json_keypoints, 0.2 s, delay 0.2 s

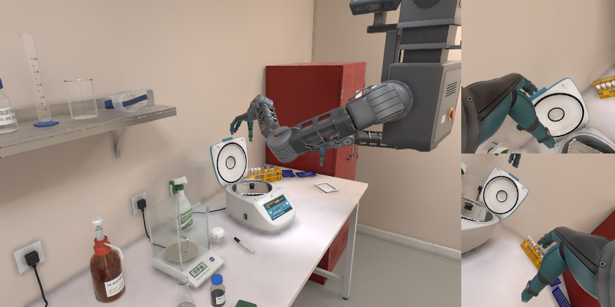R 519 -209 246, 37 7 -93, 91 16 38, 96, tips 15 -12 123, 24 106 124, 6 106 125, -10 40 66. L 720 128 416, 22 0 -98, -98 3 -22, 96, tips 15 11 123, 21 -106 124, 4 -106 126, -11 -92 123. Base. Camera -290 1218 798, 68 -67 -31, -71 -70 -3
{"right": {"points": [474.7, -217.3, 357.1, 466.4, -217.9, 224.1, 572.2, -199.8, 268.0], "thumb": [15.0, -11.9, 123.1], "index": [24.2, 105.8, 124.2], "middle": [6.2, 106.4, 125.5], "ring": [-9.8, 40.3, 66.1]}, "left": {"points": [694.0, 127.6, 533.3, 663.5, 129.5, 403.6, 776.7, 126.3, 428.8], "thumb": [14.7, 11.3, 123.3], "index": [20.9, -105.5, 124.2], "middle": [4.1, -105.9, 125.7], "ring": [-11.0, -91.9, 123.3]}, "base": [0.0, 0.0, 0.000]}

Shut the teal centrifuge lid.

{"right": {"thumb": [15.0, -12.4, 123.2], "index": [24.1, 105.1, 124.4], "middle": [6.1, 106.9, 125.5], "ring": [-9.8, 40.3, 66.2]}, "left": {"points": [701.3, 127.6, 535.3, 670.8, 129.5, 405.6, 784.0, 126.3, 430.8], "thumb": [14.8, 11.7, 123.5], "index": [20.7, -105.6, 124.6], "middle": [3.8, -106.8, 125.6], "ring": [-12.0, -106.9, 121.3]}, "base": [-0.1, 0.1, 0.000]}
